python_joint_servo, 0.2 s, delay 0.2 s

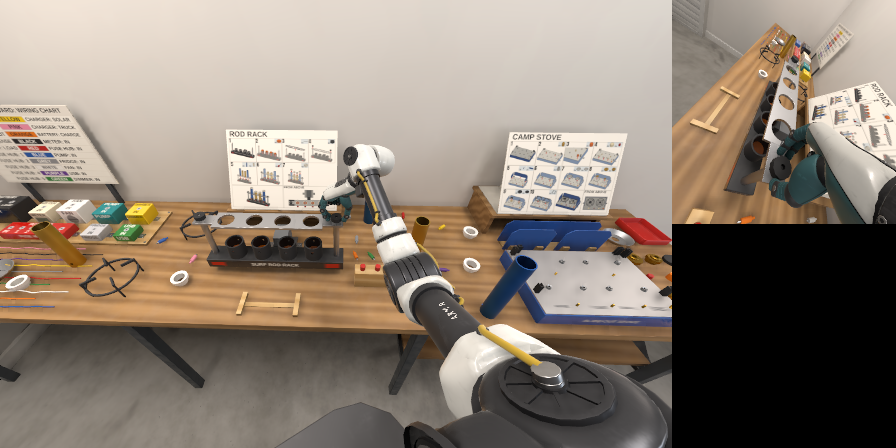R joints 46 22 72 46 -95 -46, 594 -324 252, 0 -1 -100, 67 74 -1, 34, tips 15 22 124, 24 71 125, 6 72 126, -10 40 65, -22 40 58. Torso joints 454. Base. Head -28 42. Camera 66 -44 763, 66 -35 -67, -47 -88 0
arm.servo_j([0.798, 0.382, 1.265, 0.808, -1.661, -0.808])
arm.gripper.move(0.034)
arm.move_thumb(0.015, 0.022, 0.124)
arm.move_index(0.024, 0.071, 0.125)
arm.move_middle(0.006, 0.072, 0.126)
arm.move_ring(-0.010, 0.040, 0.065)
arm.move_little(-0.022, 0.040, 0.058)
torso.move(0.454)
base.move(0.000, 0.000, 0.000)
head.move(-0.487, 0.733)

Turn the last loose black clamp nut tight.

arm.servo_j([0.844, 0.389, 1.186, 0.868, -1.701, -0.941])
arm.move_little(-0.021, 0.039, 0.060)
